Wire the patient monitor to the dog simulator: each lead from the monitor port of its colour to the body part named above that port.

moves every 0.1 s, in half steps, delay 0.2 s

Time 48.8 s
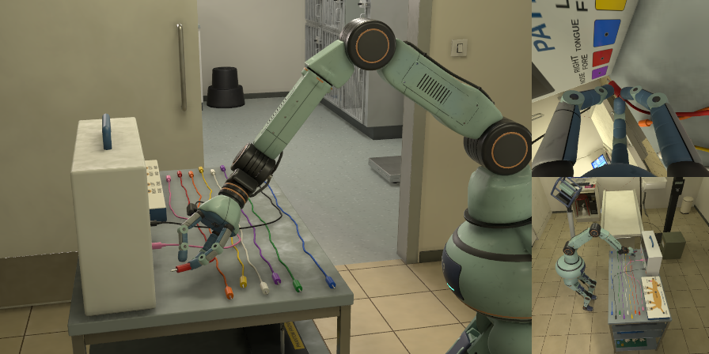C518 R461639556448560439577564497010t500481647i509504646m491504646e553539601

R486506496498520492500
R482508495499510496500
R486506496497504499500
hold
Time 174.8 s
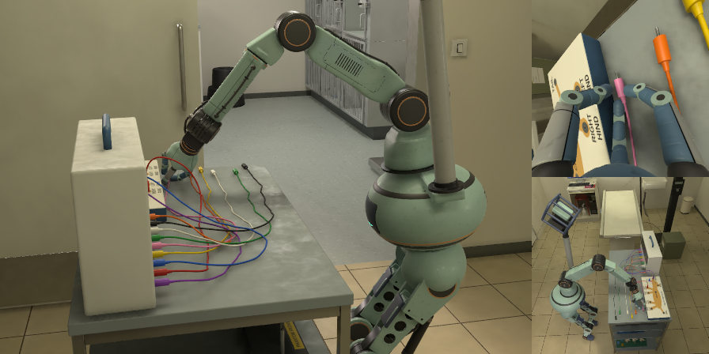C518 R427649726451572549550570449011t500479647i509504645m490503646e519544702

Ri494500499
hold
hold
hold
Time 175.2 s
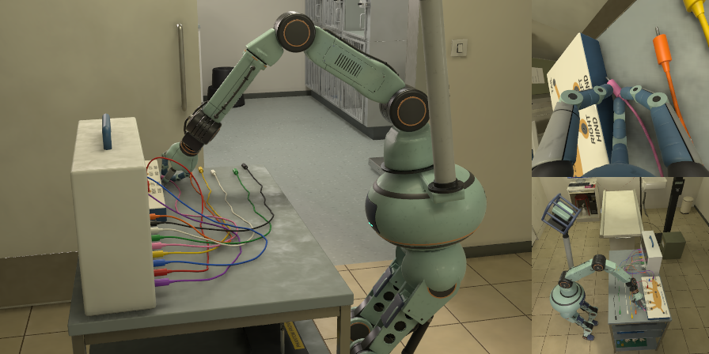C518 R427649726451572549550570449011t500479647i509504646m491504646e519544702

hold
R501484497498502501500
R503466495494504500500
R504456494485510501500
R503458497481514500500
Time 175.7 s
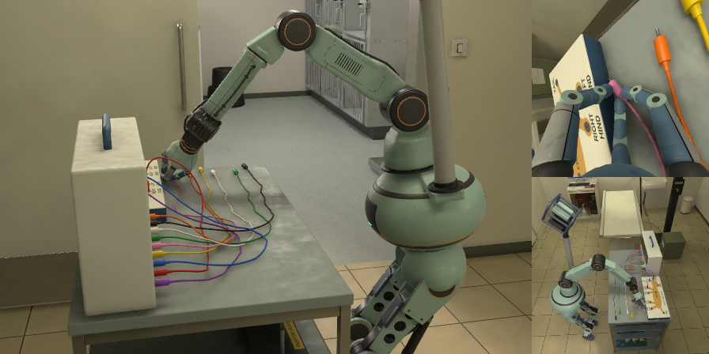C518 R427645725452573549549569447012t500479647i509504646m491505646e521541702

R501472497487508500500
hold
hold
hold
